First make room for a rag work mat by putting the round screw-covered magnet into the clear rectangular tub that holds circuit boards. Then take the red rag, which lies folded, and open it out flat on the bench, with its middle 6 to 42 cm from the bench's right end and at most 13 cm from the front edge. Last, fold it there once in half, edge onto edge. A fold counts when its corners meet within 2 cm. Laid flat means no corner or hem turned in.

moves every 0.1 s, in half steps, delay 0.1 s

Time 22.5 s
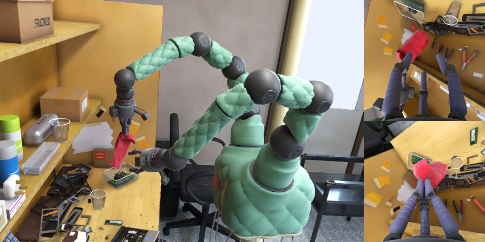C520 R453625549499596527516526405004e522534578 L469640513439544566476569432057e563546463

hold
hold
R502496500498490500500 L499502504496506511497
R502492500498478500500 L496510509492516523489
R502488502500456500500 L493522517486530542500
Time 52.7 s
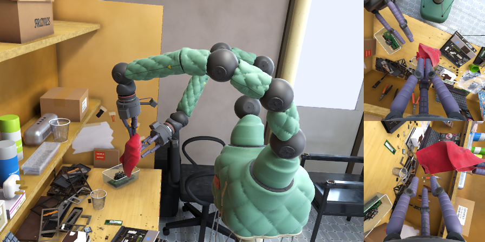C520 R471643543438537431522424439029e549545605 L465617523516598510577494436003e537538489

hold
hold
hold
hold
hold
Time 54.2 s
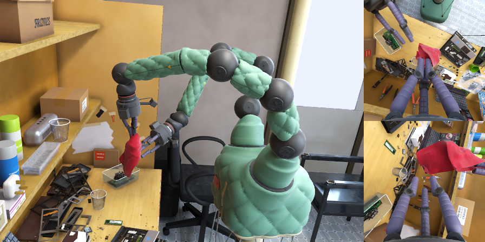C520 R471643543438537431522424439029e549545605 L465617523516598510577494436003e537538489

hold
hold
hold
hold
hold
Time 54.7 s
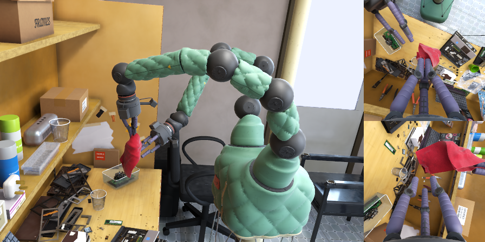C520 R471643543438537431522424439029e549545605 L465617523516598510577494436003e537538489

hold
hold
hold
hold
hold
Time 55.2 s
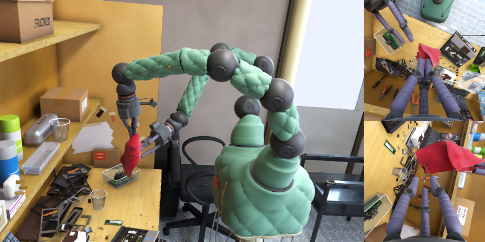C520 R471643543438537431522424439029e549545605 L465617523516598510577494436003e537538489

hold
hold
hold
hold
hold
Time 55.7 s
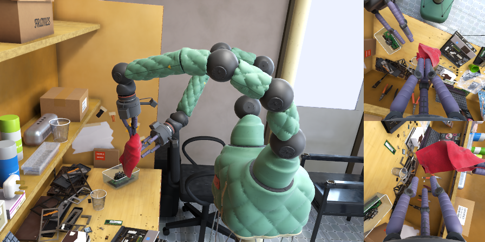C520 R471643543438537431522424439029e549545605 L465617523516598510577494436003e537538489

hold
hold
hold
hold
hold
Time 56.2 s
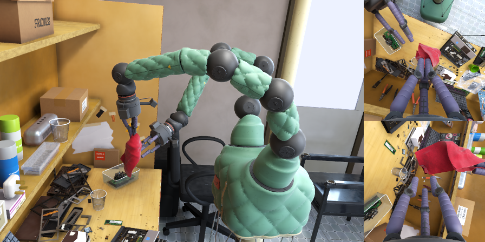C520 R471643543438537431522424439029e549545605 L465617523516598510577494436003e537538489

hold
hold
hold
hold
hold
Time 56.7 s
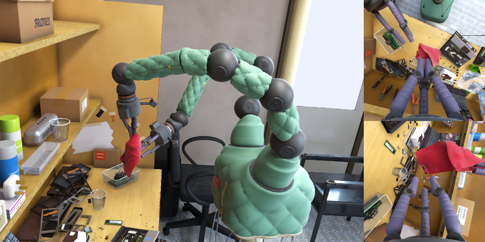C520 R471643543438537431522424439029e549545605 L465617523516598510577494436003e537538489

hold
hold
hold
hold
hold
